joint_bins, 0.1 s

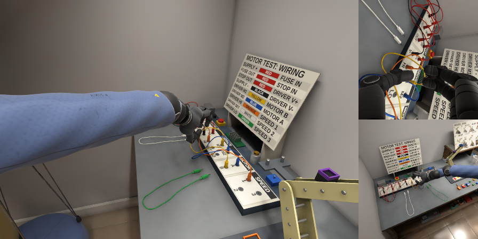R joints 41 50 -65 93 -19 -17 73, 902 -237 127, 66 43 -61, 59 20 78, 19, tips 0 -21 159, 15 21 160, -15 20 160. Torso joints 933. Base. Camera 543 -840 538, 34 81 -47, 92 -39 0

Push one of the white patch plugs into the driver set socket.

138 122 122 123 109 126 120 32 128 128 128 128 128 128 128 128 128 128 128 128 128
